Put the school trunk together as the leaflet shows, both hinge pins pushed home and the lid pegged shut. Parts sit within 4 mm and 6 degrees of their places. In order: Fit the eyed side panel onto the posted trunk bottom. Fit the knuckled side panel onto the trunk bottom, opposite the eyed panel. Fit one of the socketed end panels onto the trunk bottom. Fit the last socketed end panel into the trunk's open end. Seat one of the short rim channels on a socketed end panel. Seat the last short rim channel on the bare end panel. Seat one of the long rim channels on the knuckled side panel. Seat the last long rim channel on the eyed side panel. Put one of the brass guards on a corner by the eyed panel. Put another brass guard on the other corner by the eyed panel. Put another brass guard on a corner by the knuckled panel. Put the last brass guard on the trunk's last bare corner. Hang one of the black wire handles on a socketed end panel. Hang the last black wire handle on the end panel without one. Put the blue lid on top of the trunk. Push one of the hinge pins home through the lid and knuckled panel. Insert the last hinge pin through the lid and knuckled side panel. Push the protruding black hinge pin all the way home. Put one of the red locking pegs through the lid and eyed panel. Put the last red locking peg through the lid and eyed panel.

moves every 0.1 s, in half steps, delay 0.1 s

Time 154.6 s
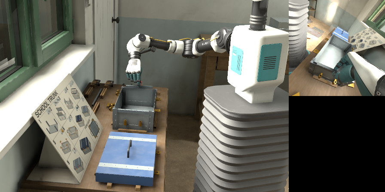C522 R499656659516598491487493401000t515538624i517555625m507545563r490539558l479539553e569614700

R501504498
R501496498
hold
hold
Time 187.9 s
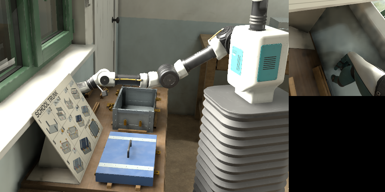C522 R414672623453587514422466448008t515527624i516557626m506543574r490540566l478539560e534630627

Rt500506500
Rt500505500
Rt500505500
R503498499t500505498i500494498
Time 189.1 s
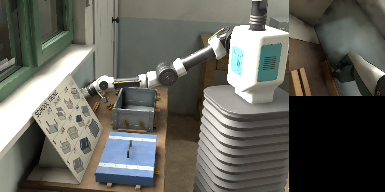C522 R413680626452586514422465448000t515538624i516556625m506543575r490540566l479539559e532627627

R505492515
R505488503
hold
hold
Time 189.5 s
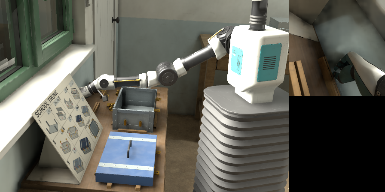C522 R413680628452587514422465448000t515537624i516556625m506543575r490540566l478539559e532628629

hold
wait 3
R504492498
hold
R506494499
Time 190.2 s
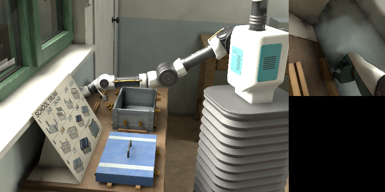C522 R413679628452587514422465448000t515537624i516556625m506543575r490540566l478539559e533628629

hold
hold
hold
R507472500498502499500t500499500i500502500
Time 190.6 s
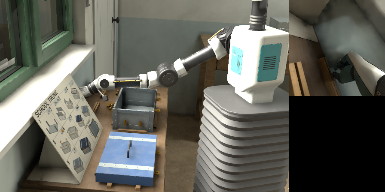C522 R414679628452587514422465448000t515537624i516556625m506543575r490540566l478539559e533629629

R514452504496506500500
R524456529490514501500
R532482555483522501500
R528494572479528499500
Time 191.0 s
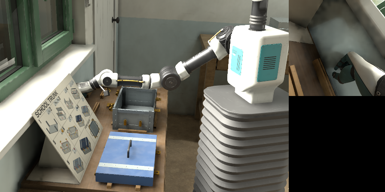C522 R416673631453587513419463455000t515536624i516558625m506544575r490540566l478539559e537634631

R520492574477530500500
R512488571477530500500
R509488569477530500500
R505486567479528499500
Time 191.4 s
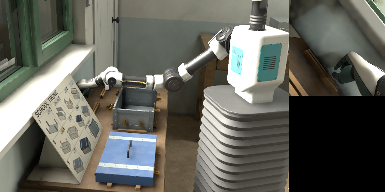C522 R420673647456589508411458481000t515536624i516558625m506544575r490540566l478539559e542639641

R503486563482528498500
R499486558482526498500
R494486548485522498500
R491488537488516500500
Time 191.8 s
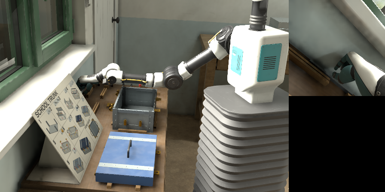C522 R419671658458591504409458501000t515536624i516558625m506544575r490540566l478539559e541637645

R492492524493512500500
R497494512
hold
R503494502
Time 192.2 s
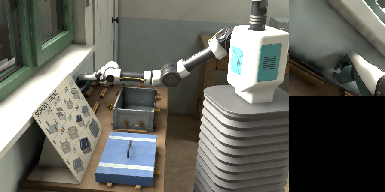C522 R418670662458591503409458507000t515536624i516558625m506544575r490540566l478539559e539634645

hold
hold
hold
R503516499t500495500i499505500
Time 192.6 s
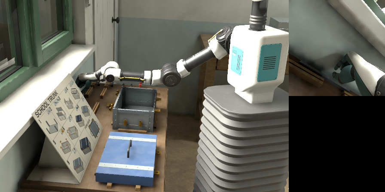C522 R418670662458591503409458507000t515536624i516558625m506544575r490540566l478539559e539634645

R503534499
R503540499
R503530499
R504514498
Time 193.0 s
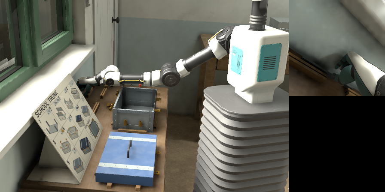C522 R418677662458591503409458507006t515532624i515562625m506544575r490540566l478539559e538633644

R504504498
hold
hold
hold
R502512497
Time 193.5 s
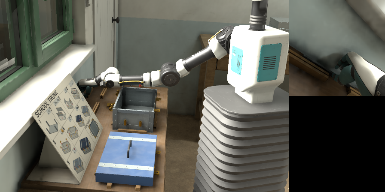C522 R418678662458591503409458507007t515531624i515562625m506544575r490540566l478539559e538633644

R502524497
R505522496
R504506498
hold
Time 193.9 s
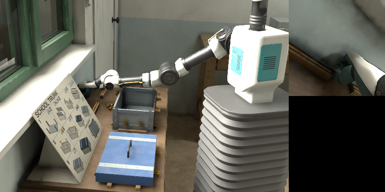C522 R418682662458591503410458507006t515532624i515562625m506544575r490540566l478539559e536631642

Rt500498501
hold
Rt500503501i500497501
hold
Rt500504500i500496500
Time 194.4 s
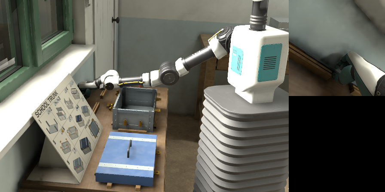C522 R418682662458591503410458507005t515533624i515562625m506544575r490540566l478539559e536631642

Rt500505500i501494500
Ri501493500
Rt501502499i501496498
Rt501507497i502490496m500500498r500501498l501500499
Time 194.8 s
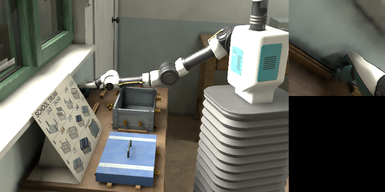C522 R418682662458591503410458507000t515537625i516558627m506544575r490540566l478539559e536631642

Rt502513494i503485493m500500497r500500497l501500497
Rt502515495i503485494m500500497
Rt502515495i502485494m500500497r500500497l501500497
Rm500500497r500500497l501500498
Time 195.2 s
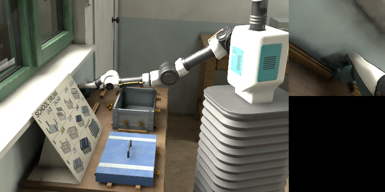C522 R418682662458591503409458507000t515538624i517556625m506544572r490540563l479539557e536631642

Rm500500497l500500498
Rm500500497r500500497l500500498
Rt502517494i503484494m500500497l500500498
R503496499t502518493i503482493m500500497r500501497l500501498
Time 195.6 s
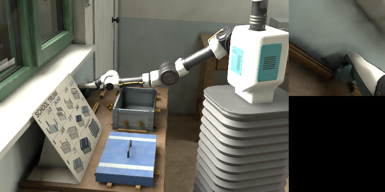C522 R418682662458591503409458507000t515538624i516556625m506544568r490540560l479539554e536631642

R503494499t502519493i503482492m500500497l500501498
R503490499t502518493i503481492m500500497r500501498
R503488499r500501499l500501499
R503486499m500501498r500501499l500501499
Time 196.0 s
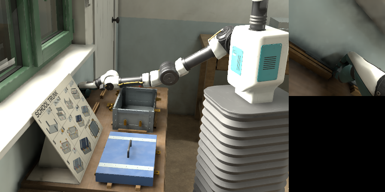C522 R418682662459591503409458507000t515538624i516556625m506544565r490541557l478540552e536631642

R504482498
R504482498
R504484498499500502500r499501499
hold
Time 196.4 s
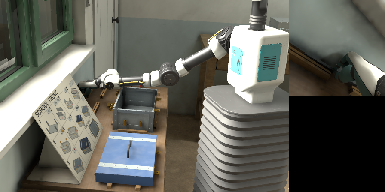C522 R418680662458591504409458507000t515538624i516556625m506545563r490542557l478541551e537632643

R504492498
hold
hold
hold
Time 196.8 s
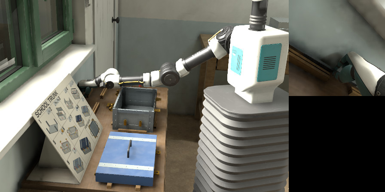C522 R418679662458591503410458507000t515538624i516556625m506545563r490542556l478541551e537633643

Rt503517493r500498501l501499502
hold
Rr500498501
Rr500498501l501499501
hold
Rr500498501l501499501
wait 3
R506480499
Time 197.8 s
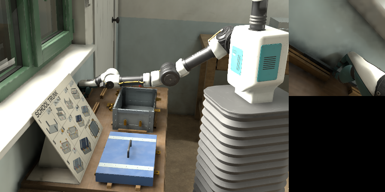C522 R418679662458591503410458507000t515538624i516556625m506545563r490538559l479539554e537633643

R507464497
R513446494
R524440489501500498500
R544434475500500496500
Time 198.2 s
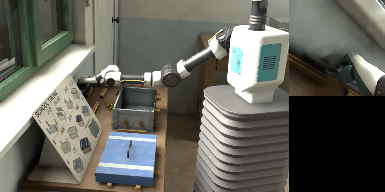C522 R419673661458591503410458507000t515538624i516556625m506545563r490538559l479539554e539635645

R563436464500500493500
R575434455500500493500
R581430454500500493500
R582428452499500490500
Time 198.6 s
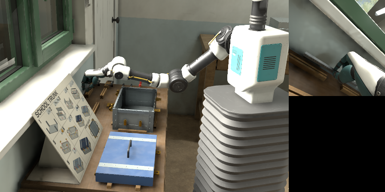C522 R430661655461592503408461507000t515538624i516556625m506545563r490538559l479539554e548643649

R579430453499502490500
R571438457498502492500
R564446462499502494500
R552456469499502494500
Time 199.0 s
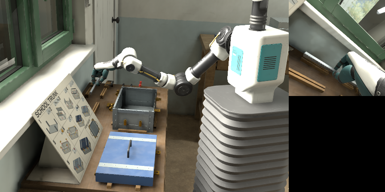C522 R445649647466594503407466509000t515538624i516556625m506545563r490538559l479539554e555648649

R538468477
R524478484
hold
hold
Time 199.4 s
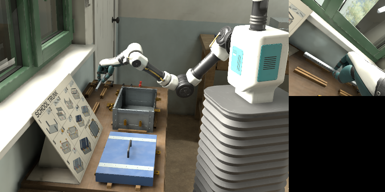C522 R452644643468595503406467510000t515538624i516556625m506545563r490538559l479539554e557650648

hold
hold
hold
R501496498
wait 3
B497501500
B487504500
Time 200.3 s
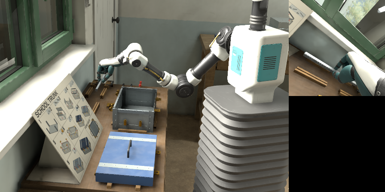C522 R451644643468595503406468510000t515538624i516556625m506545563r490538559l479539554e557650648

R504494498500500500500 B472508500
B458512500
R514486500 B449515501
B445517501
